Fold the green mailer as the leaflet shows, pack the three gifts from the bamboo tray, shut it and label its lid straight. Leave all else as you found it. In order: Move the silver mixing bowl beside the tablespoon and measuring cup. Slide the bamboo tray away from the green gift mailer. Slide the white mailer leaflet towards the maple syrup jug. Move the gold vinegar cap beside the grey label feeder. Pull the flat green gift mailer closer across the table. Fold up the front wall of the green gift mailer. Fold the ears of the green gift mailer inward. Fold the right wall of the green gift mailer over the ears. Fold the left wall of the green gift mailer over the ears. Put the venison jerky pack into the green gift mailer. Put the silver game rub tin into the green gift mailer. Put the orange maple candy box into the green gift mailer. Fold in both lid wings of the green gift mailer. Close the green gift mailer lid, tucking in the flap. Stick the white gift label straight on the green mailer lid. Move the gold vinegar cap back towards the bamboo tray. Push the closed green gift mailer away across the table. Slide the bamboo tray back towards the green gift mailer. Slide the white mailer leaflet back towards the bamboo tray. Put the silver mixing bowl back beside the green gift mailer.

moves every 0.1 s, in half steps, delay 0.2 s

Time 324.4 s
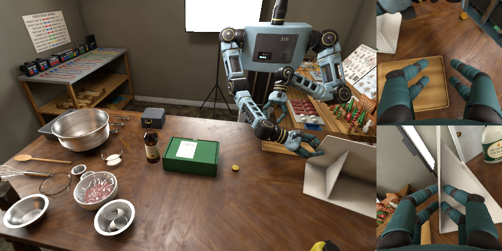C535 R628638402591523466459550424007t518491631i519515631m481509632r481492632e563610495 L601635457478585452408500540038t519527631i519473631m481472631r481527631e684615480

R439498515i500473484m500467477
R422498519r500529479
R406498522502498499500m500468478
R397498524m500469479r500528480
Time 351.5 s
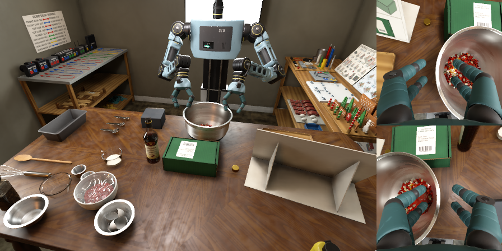C535 R491626482499585447402510517046t518469631i519531631m481531631r481469632e462616572 L555626469480585451403490521046t519531631i519469631m481469631r481531631e625607535

R391400513457480520500 L605402469453522497500
R418426511466484516500 L580426477465516498500
R451456507
hold
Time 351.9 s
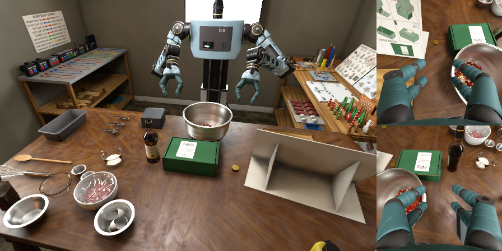C535 R476609483498573432400504506046t518469631i519531631m481531631r481469632e450613577 L569609464475573437405496532046t519531631i519469631m481469631r481531631e640600539

hold
hold
hold
hold
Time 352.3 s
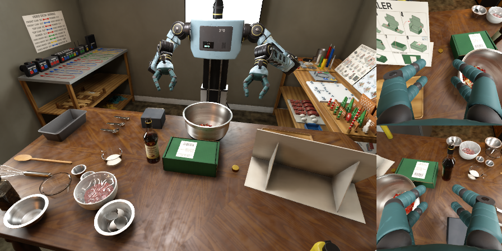C535 R469604483499567426400500502046t518469631i519531631m481531631r481469632e446612581 L575604462473567431407499536046t519531631i519469631m481469631r481531631e646597542

hold
hold
hold
hold
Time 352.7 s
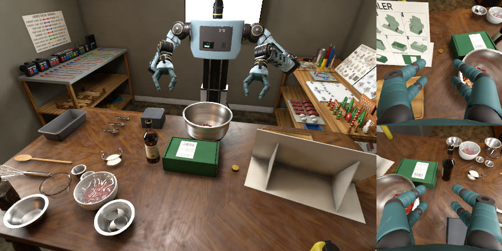C535 R469603483499567426400500502046t518469631i519531631m481531631r481469632e446612581 L575604462473567431407499536046t519531631i519469631m481469631r481531631e646597543

hold
hold
hold
hold
